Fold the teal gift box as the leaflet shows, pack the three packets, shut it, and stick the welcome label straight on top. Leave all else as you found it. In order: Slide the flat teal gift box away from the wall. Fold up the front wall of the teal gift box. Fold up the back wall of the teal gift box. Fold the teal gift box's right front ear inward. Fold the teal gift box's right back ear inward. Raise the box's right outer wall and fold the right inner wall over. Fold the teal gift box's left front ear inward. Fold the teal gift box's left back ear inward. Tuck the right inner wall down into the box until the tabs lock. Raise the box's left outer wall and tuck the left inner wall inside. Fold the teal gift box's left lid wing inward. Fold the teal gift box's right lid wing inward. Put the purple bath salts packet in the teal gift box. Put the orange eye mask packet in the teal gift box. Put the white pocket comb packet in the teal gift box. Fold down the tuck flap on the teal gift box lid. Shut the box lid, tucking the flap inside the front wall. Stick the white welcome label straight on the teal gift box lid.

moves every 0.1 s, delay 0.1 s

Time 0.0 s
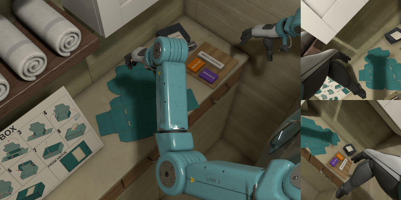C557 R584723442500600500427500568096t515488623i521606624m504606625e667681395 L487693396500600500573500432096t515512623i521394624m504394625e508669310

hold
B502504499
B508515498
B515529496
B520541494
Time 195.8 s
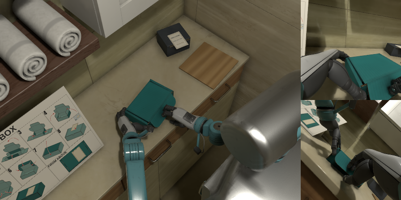C557 R504779406449575541438434542027t515525624i521566625m504569626e616756391 L473777404540567563581507442096t515515621i522388620m504391625e483755287

R493495507502501504500i500504501
R493490506503501505500
R494486506504501505500i500507502m499500500
R495484505505501505500e497499504
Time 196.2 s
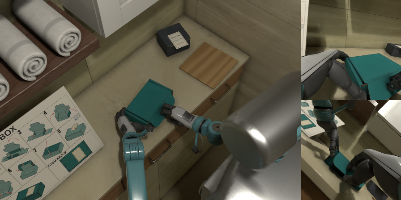C557 R502777407445571544442430541026t515525624i521565625m505568625e615756390 L473777404539567563581507442096t516515621i522388620m504390624e483755287

R495484505505500506500i500506501 Lt497487503m501515502
R494486506504500506500i500500499
R493491507504501506500t500503500
R492495507504501506500i500499500
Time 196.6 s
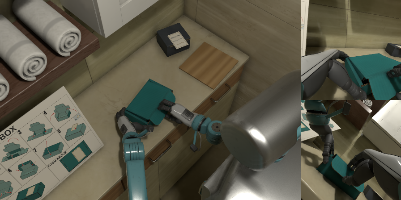C557 R500771408440564548447423536032t515523625i521570626m504568625e614756391 L473777404539567563581507442096t515515621i521388620m504391625e484755287

R492497506503500505500t501505499i500499500m501500500
Rt501505499i500500501 L502501500
Rt502506499 Lt496488502m502515502
R497499503t502508499i500502501
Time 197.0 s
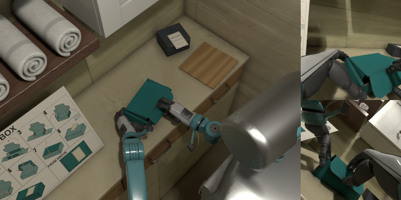C557 R498769410436558550452419533031t514521625i521567625m504568625e613756391 L472777404539567564582507443096t516515621i521388620m504391624e484755287

hold
Rt502509499
R497500503502501503500t503509499
R497501504506501509500i501502500
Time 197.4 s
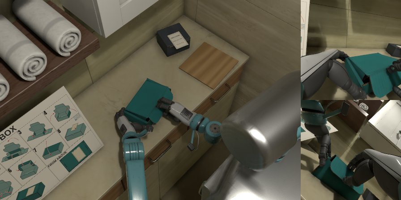C557 R498769410436557550452418532030t514523625i521568625m505568625e613756390 L472777404539567564582507443096t516514621i521388620m504390624e484755287

R497503504509501513500t503509498
R497503503510501515500t503509498
R497501503511501515500t503508498 Li500514504m502517502
R497498503511500515500i500498500
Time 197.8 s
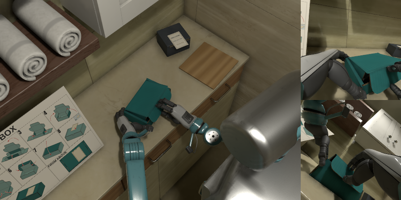C557 R498770410428541556466409524029t515526624i522571626m505568625e611757389 L472777404539567564582507443096t516514621i521388620m504390624e484755287

R496493503509500513500i500497500
R496489503506500510500t502502500
R497490502504500506500t501499501
R498493502t501497501
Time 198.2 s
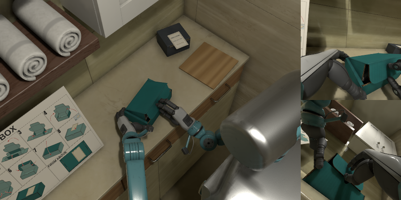C557 R497768411422521559483402512021t516532623i522569626m505568625e606757390 L473777404539567563582507443096t515515621i522389620m504391625e484755287

Rt501496501
R498497502500501501500t501495501
Rt501495501
R499498502t501495501
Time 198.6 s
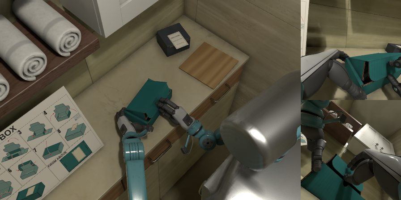C557 R497766411422518560484402510024t516529624i522568626m505568625e605757391 L473777404539567563582507442096t515515621i522389620m504391625e484755287

Rt501496501
Rt501496501
hold
hold
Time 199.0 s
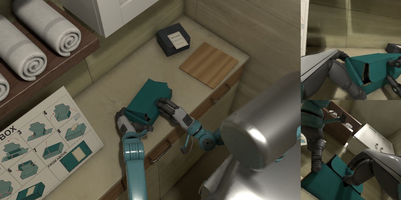C557 R497766411422518560485402510028t515525624i522568626m505568625e605757391 L473777404539567563581507442096t515515621i522389620m504391625e484755287

hold
R498497503500498501500t501497500i499502500m500502500
R497495505500497501500t501491500i499507500m500508500
R496493505500497501500t501485500i500512500m500512500
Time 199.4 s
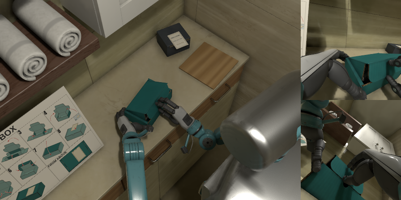C557 R496766411421518558485402510031t515523625i521569626m504569625e605757391 L473777404539567563582507442096t515515621i522389620m504391625e484755287

R495493505500499500500t501485500
R494493506t501487500
R493494506499501499500t501489499
R492494507496501496500
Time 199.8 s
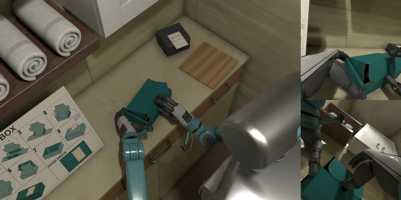C557 R495763412420519557483402510054t515512624i521580626m504580625e606756393 L472777404539567563582507443096t515515621i521389620m504391625e484755287

R491494508494501492500
R490494509492501488500t502497500
R490495509491501486500t503500501
R491496508490500486500t503502501
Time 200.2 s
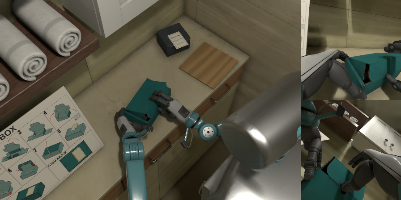C557 R493762414425537554469407520060t515506623i521580626m504580625e608756392 L472777404539567564582507443096t515515621i521388620m504391625e484755287

R492497507490500486500t502504501
R492498506490500486500t502506501
R493498505491500486500t502508501
R495499503495500491500t502509501
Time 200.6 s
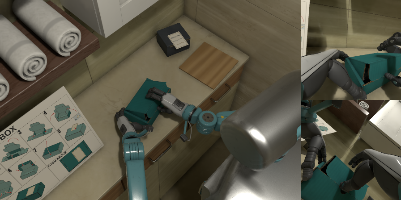C557 R490762415435560547450420532060t515506624i521580626m504580625e607756392 L472777404539567564582507443096t515515621i521389620m504391625e484755287

R497499501498500497500t501510501
Rt501510500
Rt502511500
Rt502511499
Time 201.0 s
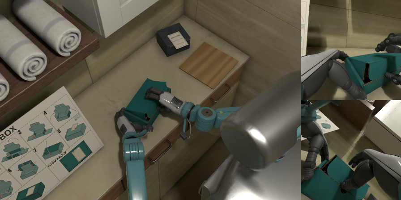C557 R490763415439565545445424535057t515508625i521580626m504580625e606755395 L472777404539567564582507443096t515515621i521389620m504391625e484755287

Rt502512499
Rt502512499 Li500514505m502516502
R498496502t503512499
R497495503500500500500
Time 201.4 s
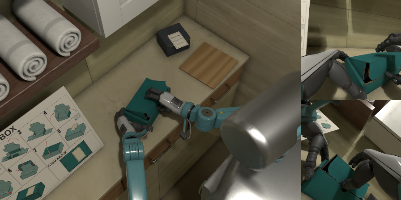C557 R490763415439565545445424535054t514511624i521580626m504580625e606755395 L472777404539567564582507443096t516515621i521388620m504391625e484755287

R494495504498500497500t503509499
R492497505496500494500
R492497505496501494500t502502500
R495498503497500496500t502500500
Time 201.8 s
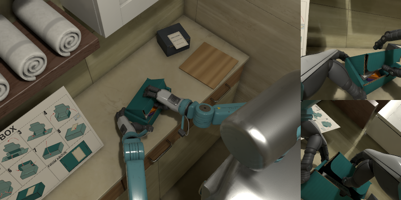C557 R488762417443570543440429537045t516520624i521580626m504580625e603754398 L472777404539567564582507443096t515515621i522388621m505391625e484755287

Rt502499501
Rt502498501
Rt501497501
Rt501497500
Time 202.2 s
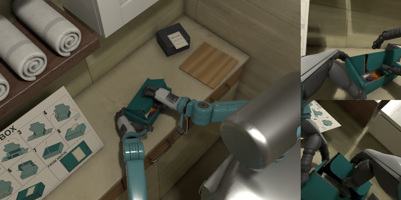C557 R488762417445572541438431538048t516517624i521580626m504580625e602753399 L473777404539567563582507443096t515515621i522388621m505391625e484755287

R499499500t501497500
hold
Rt501499500
hold
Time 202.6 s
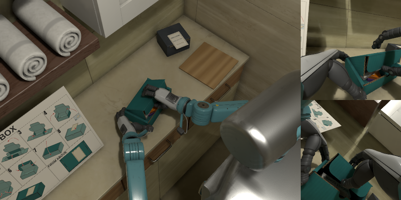C557 R487762417445572541438431538053t515513624i521580626m504580625e601753399 L473777404539567563582507443096t515515621i522388621m505391625e484755287

hold
R497502502496499495500
R495505503492497488500
R495507503490497484500
R496507503490499484500t501502500e481485520
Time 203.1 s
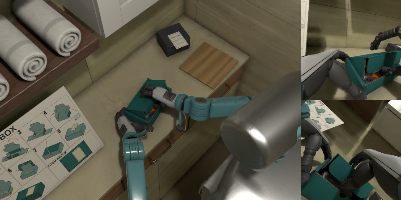C557 R486764417455583533429444542054t515512624i521580626m504580625e597750405 L473777404539567563582507443096t515515621i522389621m505391625e484755287

R496506502490500484500
R496506502490500483500
R497505502490500484500t501503500
R499504501491500485500
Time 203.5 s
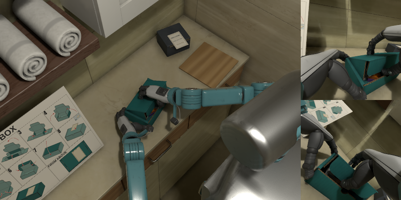C557 R486766418473594522419466548054t515512624i521580626m504580625e590745409 L473777404539567563582507443096t515515621i522389621m505391625e484755287

R502504499492500487500
R504505498493500489500t500504500
R503504498496500493500i500498500
Rt500509499i499494499m500496499
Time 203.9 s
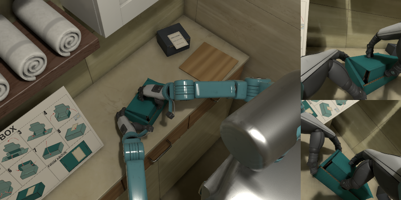C557 R487767417489599512415484550057t516511624i521582626m504584625e584742412 L473777404539567563582507442096t515515621i522389621m505391625e484755287

Rm500495499
R501503500499500499500t500511499i500493499
Rt500511499i500492500m500495500
Rt500512499
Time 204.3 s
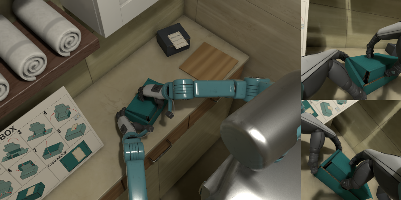C557 R487767417490599512415486550055t516512624i521581625m504583625e583741412 L473777404539567563581507442096t515515621i522389621m505391625e484755287

Rt500513499i500491500m500495500
Rt500514498i500490499m500494499
Rt500511499i500492499
Rt500509499m500495499
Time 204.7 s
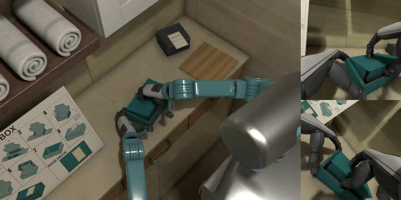C557 R487767417490599512415485550051t516515624i521581626m504582625e583741412 L473777404539567563581507442096t515515621i522389621m505391625e484755287

Rt500505500i500495500m500497500
R503504498499500497500t500504500i500496500m500498500 Lt498488502i498514504m501515502
R506503496498501496500t499500500i500499500m500501500
R510503494t500496500i500502500m500502500
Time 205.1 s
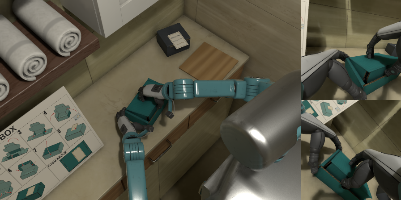C557 R488767416491599512415487550052t515514625i521581626m504582625e583741412 L473777404539567563581507442096t515516621i522389621m505391625e484755287

R513503493500501500500t500495500i500503500m500503500
R514505492501500501500i500503500
R514508492
R512511493
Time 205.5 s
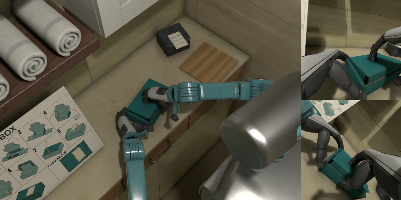C557 R493768413491599512415486551061t515510625i521586626m504586625e586743411 L473777404540567563581507442096t515516621i522389621m505392625e483755287

R509511495
R506511497i501498500
R503509499m500498501
R501507499i501496500
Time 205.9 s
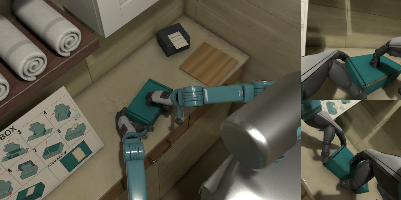C557 R496771412491599512415486551062t515509625i521587625m504585625e590744410 L473777404540567563581507442096t515516621i522389621m505392625e483755287

Ri500496500
Ri500496500m500498500
hold
Ri500496500
R501503499t500503500i499495500m501496500 Lt498491502i499509503m500510502
R501497499t500508500i499490500m500491500 Lt500497501i500503501m500503501
R503489501500501500500t500511500i500487500m500488500e500495505 Lt500501500i500499500m500499500
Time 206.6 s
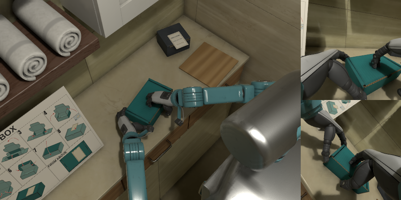C557 R496771412491599512415486551054t515512625i521582625m504581625e590744410 L473777404540567563581507442096t516516621i522389621m504391625e483755287

R509477508504505505500t500504500i500498500m500499500e507495507 Lt500501499i500499499m500499499
R517471515508509508500t501518497i500490499m500495499 L500500499t500502499i499499499m500498499
R521473521510511510500t500501500i500497500m500497500 L497495496t500502498i499498498m500498498
R521479526511512510500t500503499m500497499 L494488492t499505497i499494496m500492495
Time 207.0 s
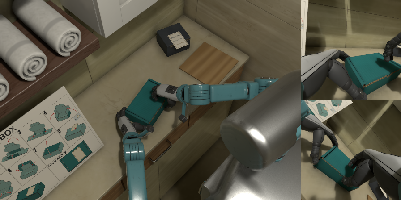C557 R500762416485597520421476557035t516524624i521573625m504575625e593743412 L473777404540567563581507442096t516518620i522387620m505389624e483755287

R520488531511512510500t501514497i500489498m500492499 L492476489t499505497i500494496m500492494
R518497534510511510500t500498500i500501500m500499500 L494469490499502501500i500497498
R518502536510511511500m500501501 L498476495496507503500i500500501m500498498
R517505537511511511500e524499497 L503488500493511505500
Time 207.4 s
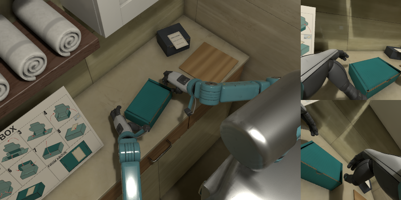C557 R508757430475589537437456564025t516528623i521568625m504570625e604743413 L471767399540568561580507440096t515524617i522382616m504381618e479753284

R517506538511511510500 L505493503491514506500i499501501
R517506537510511510500 L505494503490515507500
R517506537510512510500 L504493503491514507500
R517506537510511510500 L504493503491514506500
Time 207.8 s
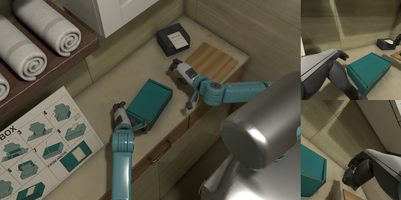C557 R514759447469578554456438565036t515521624i521572625m504572626e613743411 L473764400544579543566505425096t515524616i521383617m504381618e470746288

R517505540508509508500e509498500 L504493504491514506500
R518505543506506505500e510492506 L504492505491515507500
R518505545e510489509 L504491505490514507500
R519505543501501501500e511488510 L504491505490514507500
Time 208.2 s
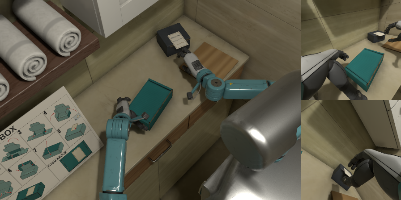C557 R521761465469569565470427562036t515521624i521572625m504573626e617743411 L474761401543587523548499412096t515524616i521383617m504381618e463738296

R517503540e509488509 L504491506491514506500
R514503533e506490507 L504491506491514506500
R508502519 L504491506492513506500
L503492506492512506500
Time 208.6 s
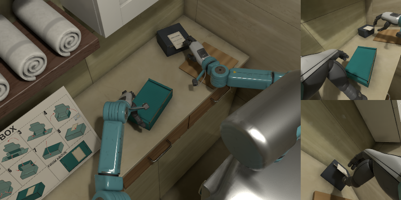C557 R528763480469568566470427562036t515521624i521572625m504573626e620738414 L476758402537593502530490405096t515524616i521383617m504381618e461730306

L503493505493511505500
L503494505494509504500
hold
hold
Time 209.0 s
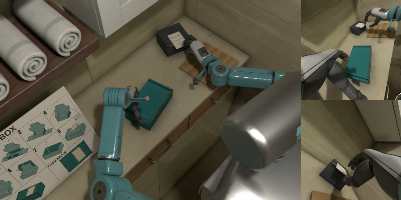C557 R528763481468568566470427562036t515521624i521572625m504573626e621738415 L477755404530594488517482403096t515524616i521383617m504381618e461723315

hold
hold
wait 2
L500501500
hold
